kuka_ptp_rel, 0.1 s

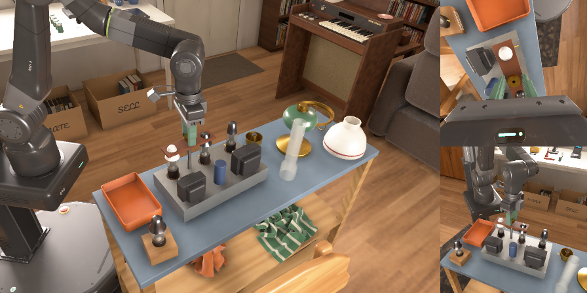R joints -5 31 74 0 74 -26, 580 -24 175, 0 0 -100, -52 86 0, 36. Torso joints 364. Camera 738 -740 747, -8 77 -64, 99 14 5

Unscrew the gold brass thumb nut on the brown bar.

PTP_REL {A1 0.01, A2 0.04, A3 0.00, A4 -0.04, A5 0.01, A6 11.84}
